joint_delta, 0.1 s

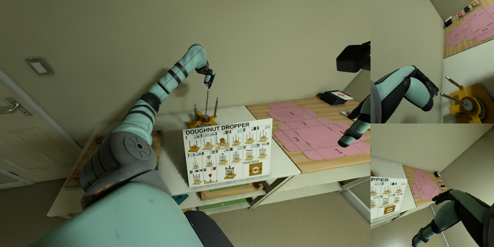R joints 137 46 -91 107 -110 92 -117, 406 10 482, 0 0 -100, 100 0 0, 81, tips 13 -10 103, 18 89 104, 3 90 105. L joints 42 65 -4 81 88 -101 44, 550 494 330, 0 0 -100, -99 -15 0, 0, tips 19 -39 69, 14 -42 105, 5 -37 65. Torso joints 321. Base. Head 52 41. Camera 72 69 656, 42 59 -69, 79 -61 -4

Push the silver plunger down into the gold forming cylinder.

L486497503502492513492500t498501499i500502499m501500497 B500500500
